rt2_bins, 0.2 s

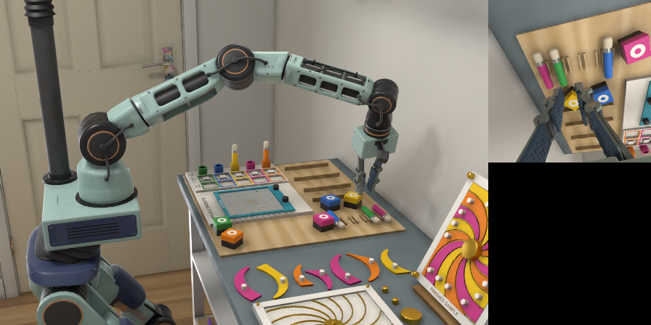R 692 -74 110, 7 32 -95, -100 -3 -9, 21. Base. Camera -2 -1375 747, 25 90 -37, 96 -27 0

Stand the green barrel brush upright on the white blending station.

0 139 109 120 144 131 123 215 128 128 128
